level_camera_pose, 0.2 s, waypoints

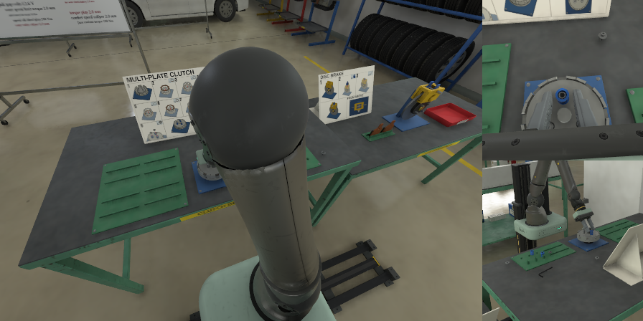R -117 540 499, -22 74 63, 94 0 33, 29. Base. Camera 625, 0 75 66, 100 0 0
R471635375478574563594500533029 B500500500

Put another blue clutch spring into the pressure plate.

R474630374480575563595500530029
